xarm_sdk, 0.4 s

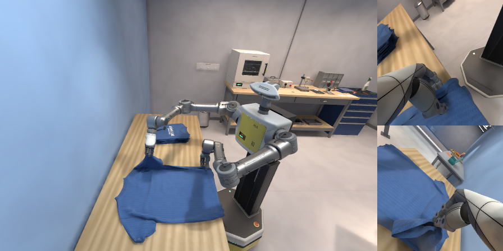R 745 -242 183, 13 -5 -99, 37 93 0, 0, tips 18 46 135, 26 51 135, 7 57 137, -11 52 131. L 355 -115 30, 16 39 -91, 34 84 42, 33, tips 14 -25 134, 24 -75 135, 6 -74 135, -11 -73 131. Base. Camera 957 674 963, -41 -76 -50, -90 43 7
right.set_servo_cartesian([744.5, -242.5, 183.0, 179.9, 7.9, 158.0])
right.set_gripper_position(0)
right.move_thumb(17.7, 45.7, 134.9)
right.move_index(26.0, 50.8, 134.6)
right.move_middle(6.7, 56.6, 136.7)
right.move_ring(-11.2, 51.7, 131.2)
left.set_servo_cartesian([354.7, -114.6, 29.7, 155.2, -0.1, 158.0])
left.set_gripper_position(273)
left.move_thumb(14.4, -25.2, 133.7)
left.move_index(24.4, -75.2, 135.0)
left.move_middle(6.0, -74.3, 134.9)
left.move_ring(-11.3, -73.4, 131.4)
base.move(0.0, 0.0, 0.0)

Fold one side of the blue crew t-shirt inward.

right.set_servo_cartesian([744.5, -242.5, 183.1, 180.0, 7.9, 158.0])
right.move_thumb(22.2, 80.2, 117.9)
right.move_index(19.4, 34.0, 126.6)
right.move_middle(5.6, 43.5, 130.2)
right.move_ring(-11.3, 51.6, 131.2)
left.set_servo_cartesian([351.8, -116.3, 30.0, 155.2, 0.0, 157.9])
left.set_gripper_position(192)
left.move_thumb(14.6, -29.1, 133.8)
left.move_index(24.4, -70.8, 134.9)
left.move_middle(6.0, -67.7, 134.9)
left.move_ring(-11.3, -65.2, 131.4)
base.move(0.1, -0.1, 0.0)
